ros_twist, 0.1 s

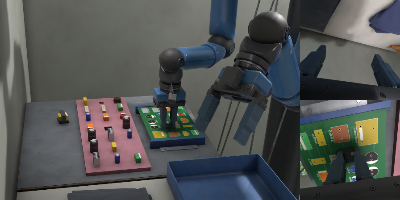R 351 -121 40, 0 0 -100, 93 -36 0, 22. L 606 379 315, 65 20 -73, -7 98 20, 94. Base. Camera 1130 907 700, -52 -75 -41, -83 55 3

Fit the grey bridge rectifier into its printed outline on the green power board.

right_twist: {linear: {x: 0.000, y: 0.000, z: 0.000}, angular: {x: 0.00, y: 0.00, z: 0.00}}
right_gripper: {position: 0.037}
left_twist: {linear: {x: 0.000, y: 0.000, z: 0.000}, angular: {x: 0.00, y: 0.00, z: 0.00}}
left_gripper: {position: 0.094}
cmd_vel: {linear: {x: 0.000, y: 0.000}, angular: {z: 0.00}}
